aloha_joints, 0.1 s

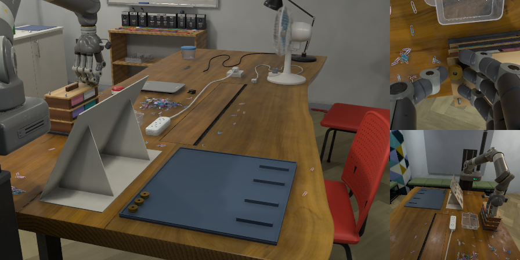R joints -33 61 -43 61 15 84 160, 753 148 177, 0 0 -100, -98 19 0, 22, tips 0 -23 176, 30 14 177, 0 22 179, -30 16 177. Torso joints 752. Base. Camera -765 -788 609, 89 30 -35, 32 -95 0
[-0.571, 1.059, -0.754, 1.073, 0.259, 1.470, 2.792, 0.14, 0.000, -0.023, 0.176, 0.030, 0.014, 0.177, 0.000, 0.022, 0.179, -0.030, 0.016, 0.177, 0.752, 0.000, 0.000, 0.000]

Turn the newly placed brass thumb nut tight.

[-0.534, 1.032, -0.666, 1.071, 0.189, 1.439, 2.463, 0.19, 0.000, -0.028, 0.176, 0.030, 0.021, 0.177, 0.000, 0.027, 0.178, -0.030, 0.022, 0.177, 0.752, 0.000, 0.000, 0.000]
